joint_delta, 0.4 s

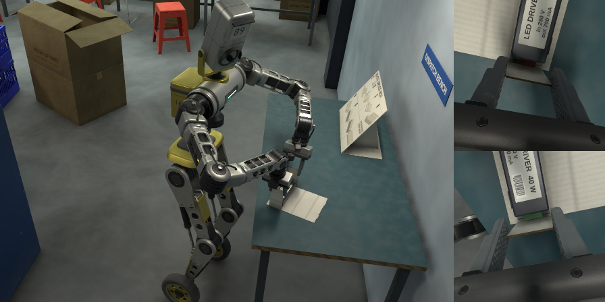R joints 73 47 -92 114 -101 63 -21, 382 -97 88, 2 33 -94, 100 -4 0, 48. L joints 63 35 -80 108 73 -77 -22, 389 54 87, -1 -26 -96, -100 4 0, 48. Torso joints 445. Base. Camera 756 -1457 1257, -33 74 -58, 90 44 5

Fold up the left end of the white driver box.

R495480501492495496512519 L497480498491493503510516 B500500500
